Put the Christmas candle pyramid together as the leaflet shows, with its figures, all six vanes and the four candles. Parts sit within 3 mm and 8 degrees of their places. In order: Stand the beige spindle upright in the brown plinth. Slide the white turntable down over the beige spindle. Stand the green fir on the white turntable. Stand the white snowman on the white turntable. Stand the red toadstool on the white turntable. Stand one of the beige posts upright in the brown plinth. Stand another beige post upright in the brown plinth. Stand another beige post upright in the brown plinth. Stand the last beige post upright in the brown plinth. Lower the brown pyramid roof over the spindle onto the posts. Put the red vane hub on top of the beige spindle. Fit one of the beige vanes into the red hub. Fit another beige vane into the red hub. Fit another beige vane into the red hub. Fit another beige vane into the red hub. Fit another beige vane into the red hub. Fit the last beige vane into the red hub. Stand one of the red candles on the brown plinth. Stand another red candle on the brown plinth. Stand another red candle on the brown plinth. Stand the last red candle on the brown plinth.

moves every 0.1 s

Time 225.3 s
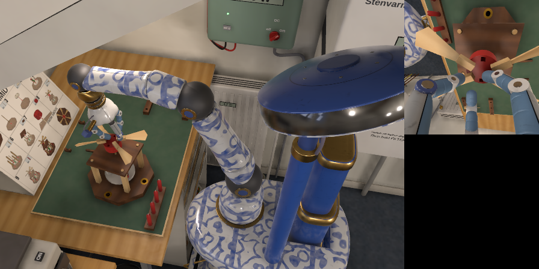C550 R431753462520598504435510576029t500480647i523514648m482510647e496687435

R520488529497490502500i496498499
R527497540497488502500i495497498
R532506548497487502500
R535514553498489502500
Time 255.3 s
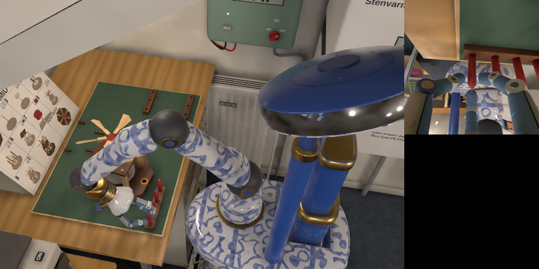C550 R457795413565576497541468586025t500480647i518510647m482510646e480697420

Rt500505500i496497500m504498500
Rt500505500i494497500m505497500
Rt500505500i495497500m505497500
Rt500505500i495497500m505497500
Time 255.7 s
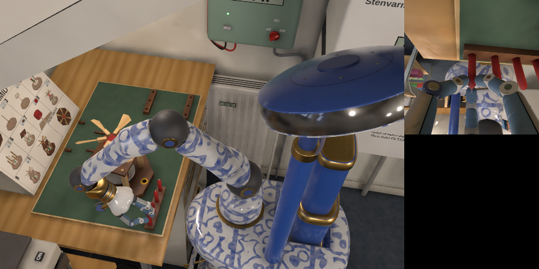C550 R457795413565576497541468586011t500487647i512507648m488507648e480697420

Rt500502500i498499499m502499499
Rt500504497i494496496m506497496
Rt500507496i490494494m510494494
hold
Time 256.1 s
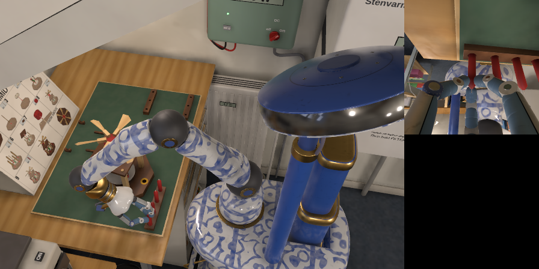C550 R457795413565576497541468586009t500488646i511506647m489506647e480697420

Rm509495495
hold
hold
hold
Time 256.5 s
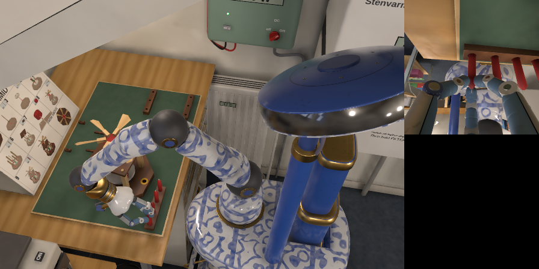C550 R457795413565576497541468586009t500488646i511506647m489506646e480697420

hold
R500497500
R500494500
R501493500
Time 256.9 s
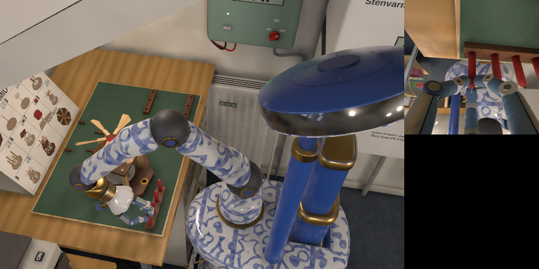C550 R457793413565576497541468586009t500488646i511506647m489506646e480697420

R501493500
R500494500
R500493500
R500492500
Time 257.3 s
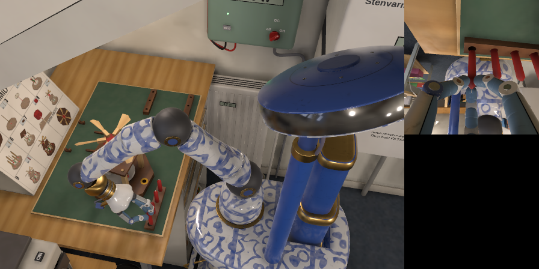C550 R457791413565576497541468586009t500488646i511506647m489506646e482696420

R500490500
R500492500
R500494500
hold
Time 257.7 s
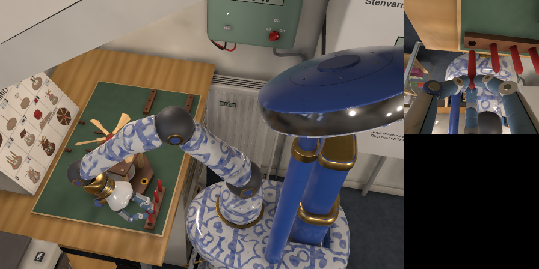C550 R457788413565576497541468586009t500488646i511506647m489506646e483694420

Ri491495495m508496496
hold
hold
B500503500
B500512500
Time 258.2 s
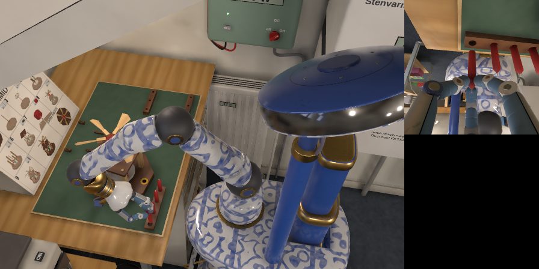C550 R457788412565576497541468586009t500488646i511506647m489506646e483694420

B500524500
B500534500
B500541500
B500544499
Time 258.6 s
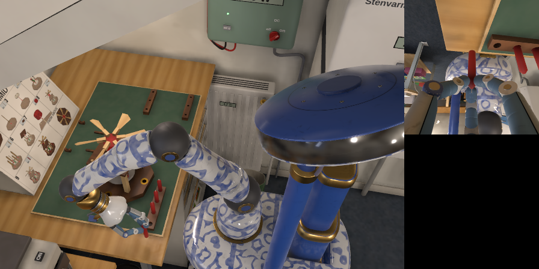C550 R455788400565576497541468586009t500488646i511506647m489506646e481694407

B501542499
B501535500
B500526500
B500513500
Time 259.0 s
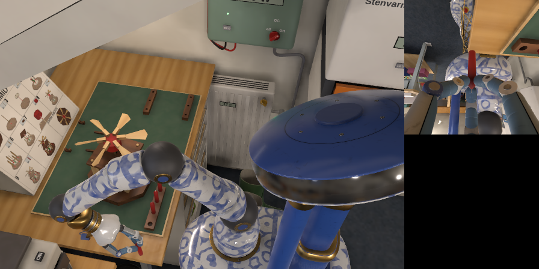C550 R452788385565576497541468585009t500488646i511506647m489506646e478694393

hold
hold
hold
hold
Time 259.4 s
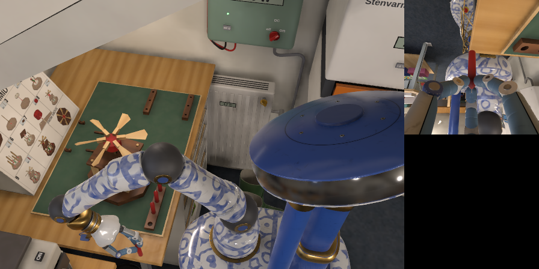C550 R452788385565576497541468585009t500488646i511506647m489506646e478694392

hold
R498500503502503501500
R496500507505506503500
R490499516508509507500
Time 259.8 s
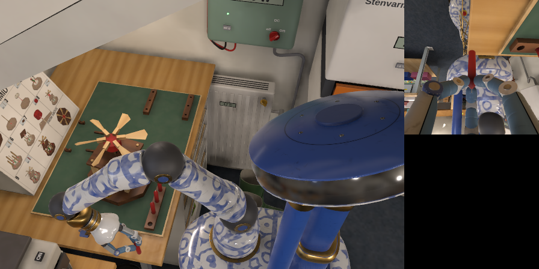C550 R451788387563578497547466581009t500488646i511506647m489506646e479694392

R483497526511510510500
R475493536510506511500
R470489542508500510500
R466485544504492507500
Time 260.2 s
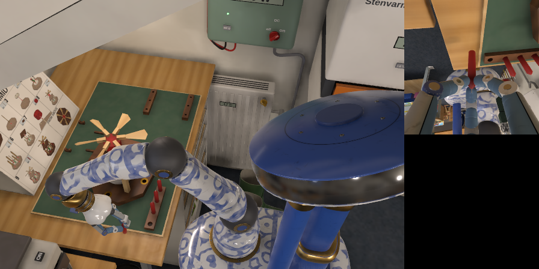C550 R440785400551586502557464574009t500488646i511506647m489506646e480693395

R463482543500485504500
R459482541497481501500
R458485538495479499500
R456491536495478498500m507495496
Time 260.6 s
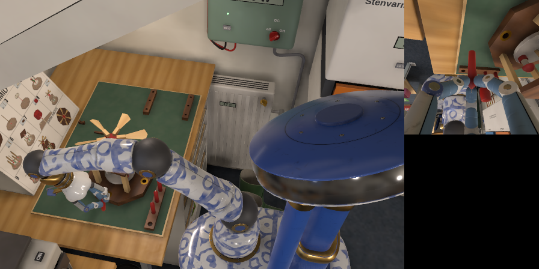C550 R421778418547587512535469588009t500488646i511506647m489506646e471700399

R456498536495477497500
R457506538497477495500
R460513540498478495500
R469517542499480495500
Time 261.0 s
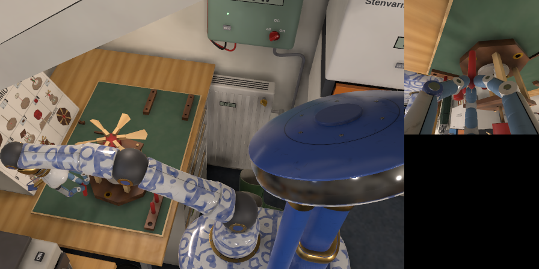C550 R405779431548585521508472596009t500488647i511506647m489506646e455718406

R478517543501483495500
R487514543502487496500
R495510541502490496500
R503505538502493496500
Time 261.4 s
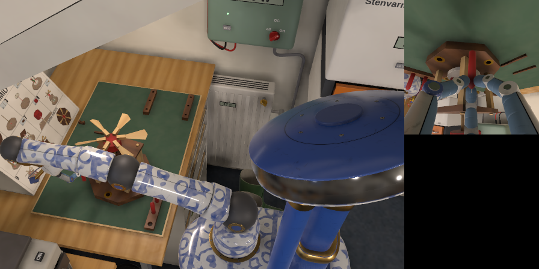C550 R398785451548581532487470595009t500488647i511506647m489506646e448735413

R507502535502496496500
R511499531501499496500t500507496i492494495m507496496
R512498528501501496500
R512501521
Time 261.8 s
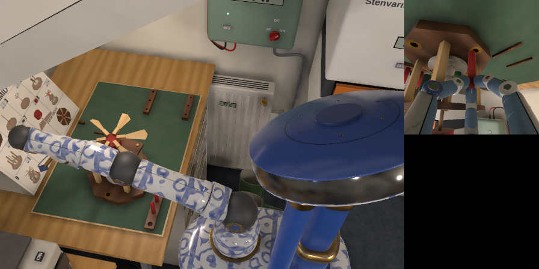C550 R401785463552579534484470594009t500488646i511506647m489506646e447740420

R510504515501500498500
R507504509501500499500
R503505504
R501503501
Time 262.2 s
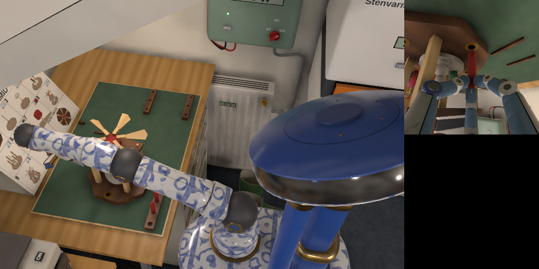C550 R404787467553577535484469594009t500488646i511506646m489506646e448738421

hold
hold
R499500499
R499501499
R499503499
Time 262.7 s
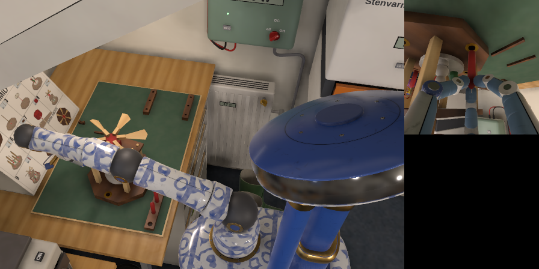C550 R404787467553577535484469594009t500488646i511506646m489506646e448738421

R499504500
hold
R500501500
hold
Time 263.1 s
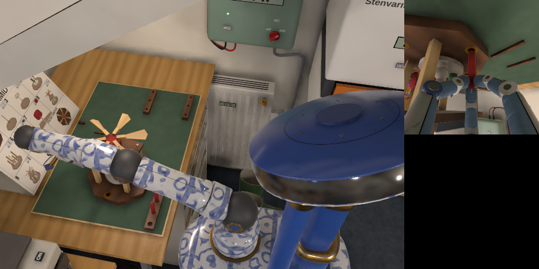C550 R404788467553577535484469594009t500488646i511506646m489506646e448738421

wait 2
R500500500
R500502500499500501500
R500504499
R500503499
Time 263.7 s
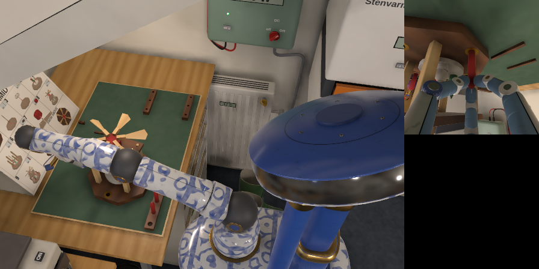C550 R404789467552578534484470594009t500488646i511506646m489506646e448738421

R500502500
hold
R501501500
hold
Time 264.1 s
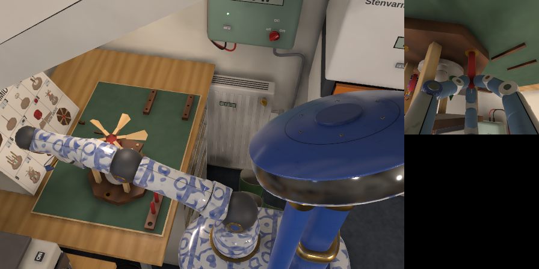C550 R404790467552578534484470594009t500488646i511506646m489506646e448738420

hold
R500501501
R500504501
R501506501500500501500t500508496i493494496m507497497
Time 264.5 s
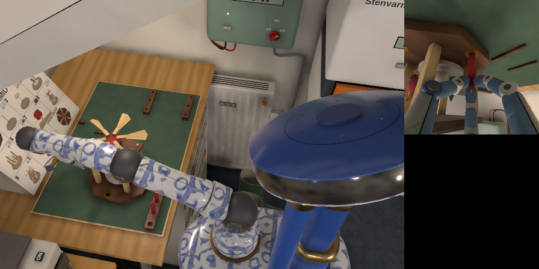C550 R404791467552578534484470594009t500488646i511506646m489506646e448738420

R501507500
R501505500
R500504500
hold
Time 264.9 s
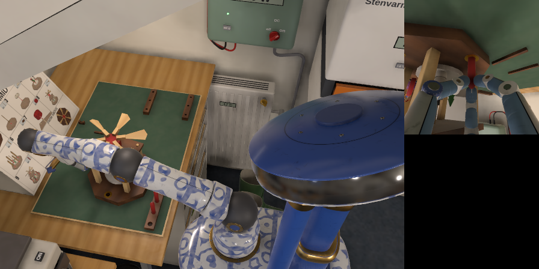C550 R404793467552579534484470594009t500488646i511506647m489506646e448737420

hold
hold
hold
hold
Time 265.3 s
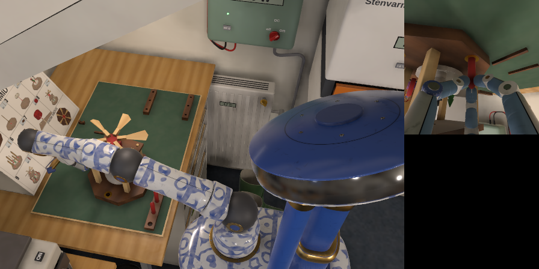C550 R404793467552579534484470594009t500488646i511506647m489506646e448737420

hold
hold
hold
Rt500507497i492495496m506496497
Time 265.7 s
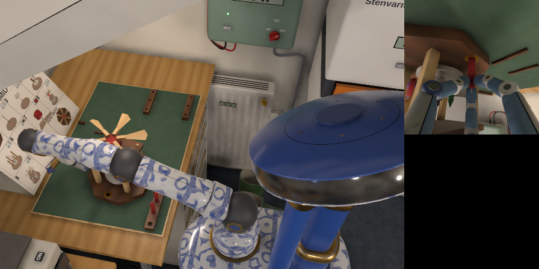C550 R404793467552579534484470594009t500488646i511506647m489506646e448737420

Rt500503499i496498498m503498499
Rt500499500i501500500m500501500
Ri501500500m499501500
Rt500498500i502500500m499501500
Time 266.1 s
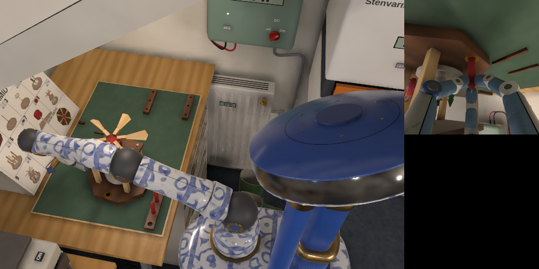C550 R404793467552579534484470594012t500487646i512507647m488507647e448737420

Rt500498500i502501500m498501500
Rt500497500i503502500m497501500
Rt500497500i504502500m497502500
Rt500497500
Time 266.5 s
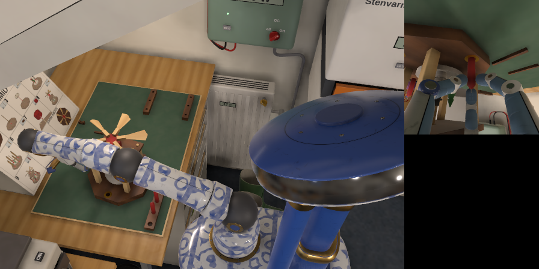C550 R404793467552579534484470594016t500484646i514508647m486508647e448737420

Ri502501500
hold
R500498500t500499500
R499496499
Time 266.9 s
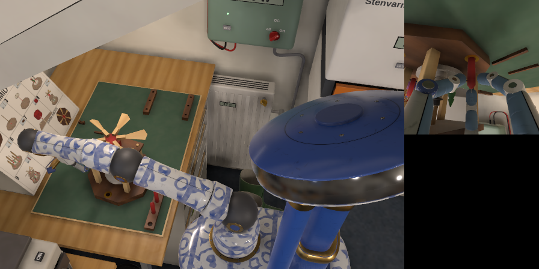C550 R404793467552579534484470594021t500482646i517509647m484509647e448737420

R496492497500500501500
R492488495500500503500
R487488488502498505500t500498500i501501500m498501500
R482491480503496508500
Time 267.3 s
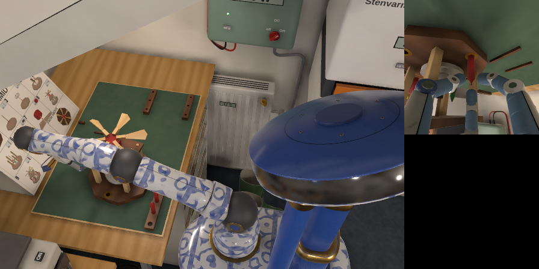C550 R401789464548580535485468594022t500481646i517509647m484509647e448736419

R481495467503494509500m498501500
R486497457502491508500
R498498449500488504500
R513499448498486500500
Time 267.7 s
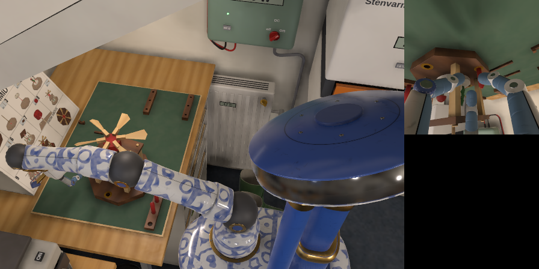C550 R396788448535583542477464590025t500479646i518510647m482510647e453722406

R530500453496485498500e532450477
R544501462494486496500
R554501470493487496500
R560500476494490496500
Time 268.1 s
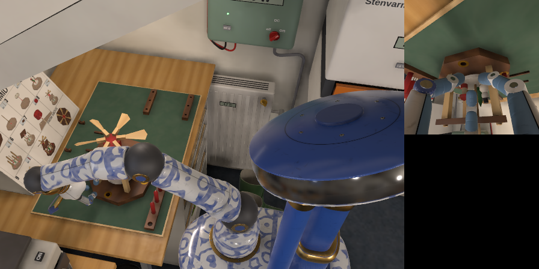C550 R413789432530585544457471585025t500479646i518510647m482510647e468702399

R564498479495492496500
R564496481497494495500
R564493483501497495500
R563490485505499495500
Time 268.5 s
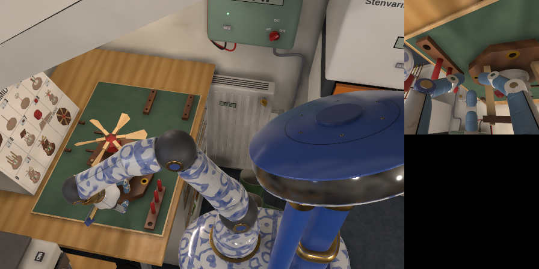C550 R440788425529584545447475581025t500479646i518510647m482510647e488688397

R554491490507501496500
R542494495509502496500
R527499500508502497500
R513502501
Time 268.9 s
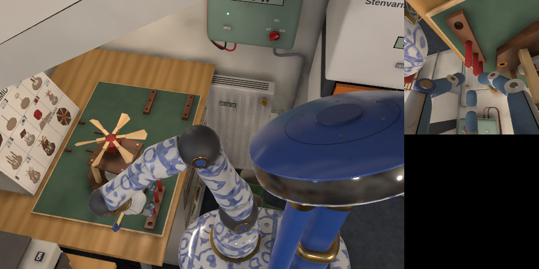C550 R458785423532578554446468578025t500479646i518510647m482510647e499684396

R504502501
R501501500501501499500
hold
R500500500
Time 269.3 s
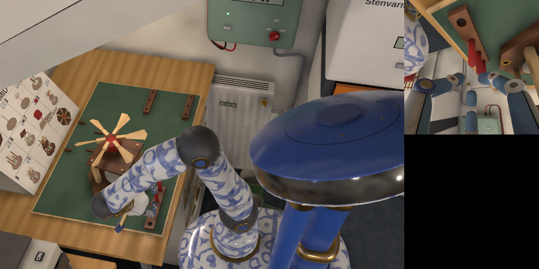C550 R459786423533577555447467578025t500479646i518510647m482510647e499684395

hold
R500503501
R500507501
R500514501
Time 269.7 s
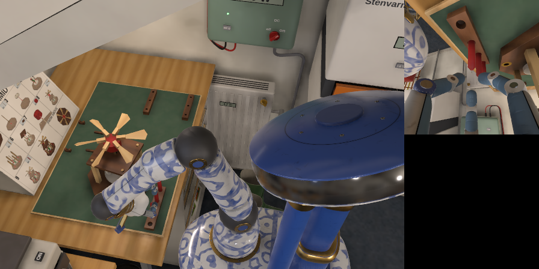C550 R459788423534576555447467578025t500479646i518510647m482510647e498684395

R500520500500500499500
R499520500
R499513500
R500506500
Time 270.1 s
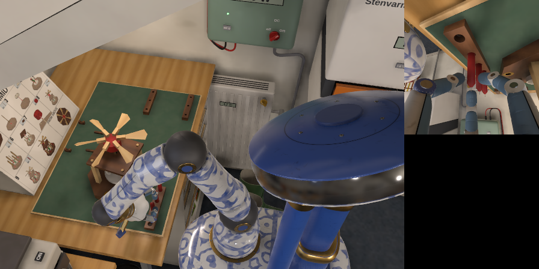C550 R459795423534576555446468578025t500479646i518510647m482510647e492687394

hold
hold
Rt500503500i496498500m503498500
Rt500505500i495497500m505497500
Ri495497500
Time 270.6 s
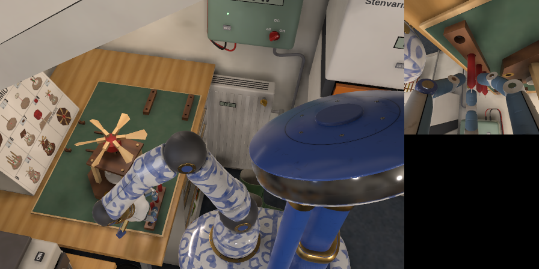C550 R459795423534576555446468578020t500482646i515509647m484509647e491687394

Rt500505500i494497499m505497499
Rt500505500i494497499m505497499
Rt500505500m505498500
Rt500501499i497498499m503499499
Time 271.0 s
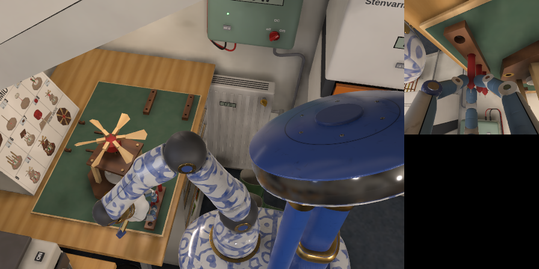C550 R459795423534576555446468578011t500486647i511506647m488507647e492687394

Rt500504497i493496496m507496496
Rt500506496i491494494m509495494
Rt500506497i492495495m508496495
Rm507496496
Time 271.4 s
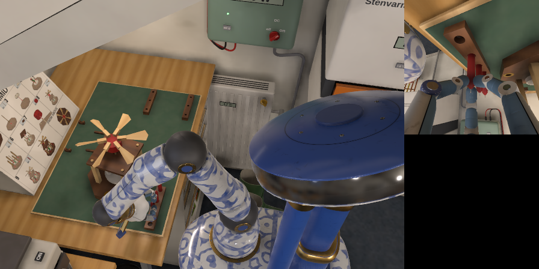C550 R459795423534576555446468578009t500487646i510506646m489506646e492687394

hold
hold
hold
hold
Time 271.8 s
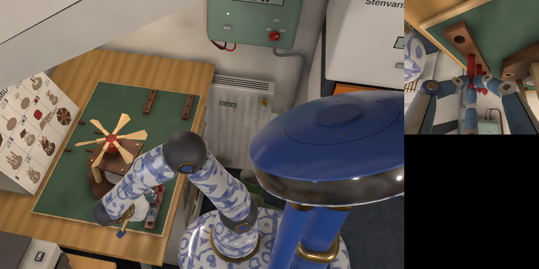C550 R459795423534576555446468578009t500487646i510505646m489506646e492687394

R500497500
R501494500
R501493501
R500493501
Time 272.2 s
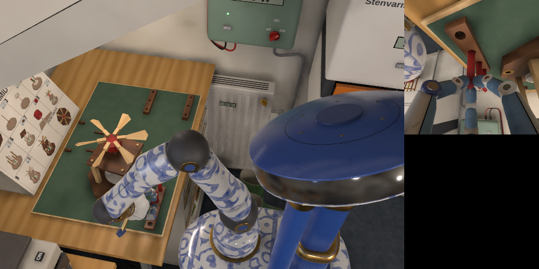C550 R459793423534576555446468578008t500487646i510505646m489505646e493686394

R499493500
R499492498
R496488491500498500500
R490482483499496500500t500503499i495498497m506498497
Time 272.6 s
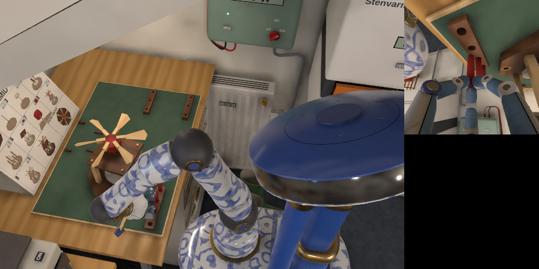C550 R458789421533576556445468577007t500488646i509505646m489506646e495685394

R480478473499493500500t500502499i496499498m505499498
R470478468499490500500i495498497m505498497
R459480470499487500500t500504498i494497497m506496497
R451482477499485500500t500505498i493496497
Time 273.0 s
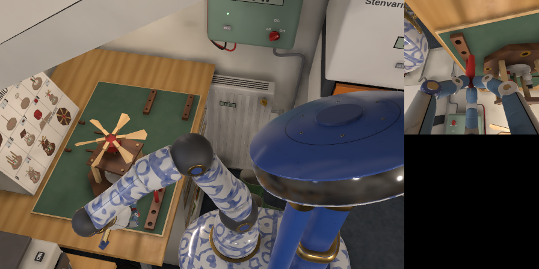C550 R445780408524578558434469568008t500487646i509505646m489506646e495685391

R447487493499483500500
R447493510499482500500m507496496
R454500530500482500500
R465506544500483500500i494497496
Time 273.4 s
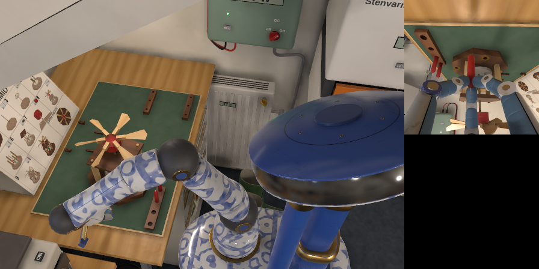C550 R424777414510578562419470551008t500487646i509505646m489506646e487689391

R479511552501484501500
R491516554501486501500
R500517545501489501500
R504517535500492500500
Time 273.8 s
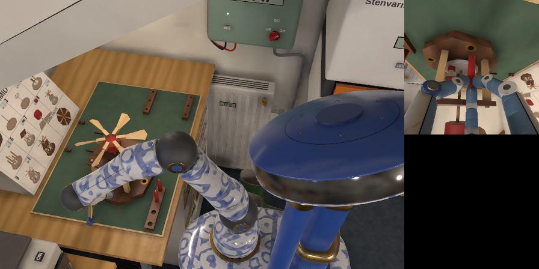C550 R419784433499577563412470535008t500487646i509505646m489506646e486689396

R504513521
R502509510
Rt500503498i495498497m505496497
R500501501i496499499m504496498
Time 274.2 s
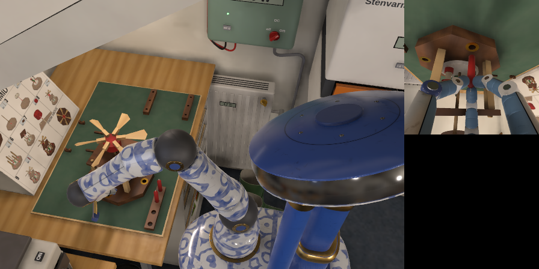C550 R420787437498577563411470534008t500487646i509505646m489506646e486689397

R500500501t500503499
Ri496498498m504497498
Rt500503499
R500499500496500501500
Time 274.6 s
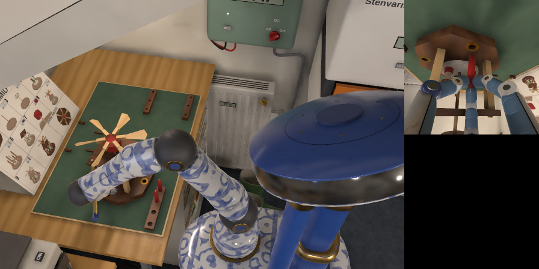C550 R419787437498578563411470534008t500487646i509505646m489506646e486689398

R500499499491500501500
R500498499488500501500
R500499499487499500500
R500501500490500500500
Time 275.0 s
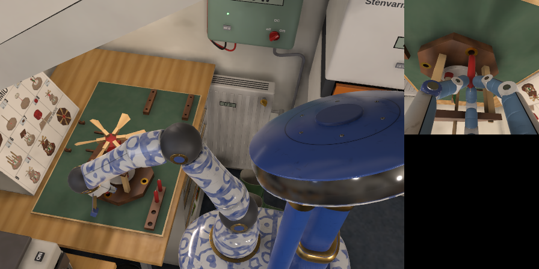C550 R419787437497587549411476538008t500487646i509505646m489506646e489688401

R500503500494500500500
hold
hold
hold
hold
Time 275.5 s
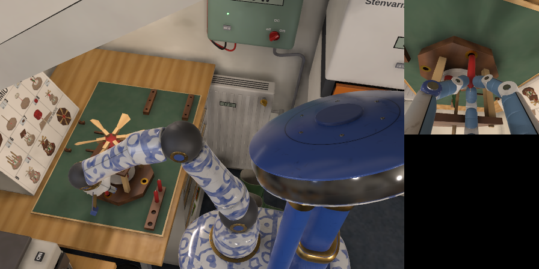C550 R419788436497589546411477539008t500487646i509505646m489506646e489688402

R500499501499500500500
R501499501
R501499500499500499500
R501500500499500499500
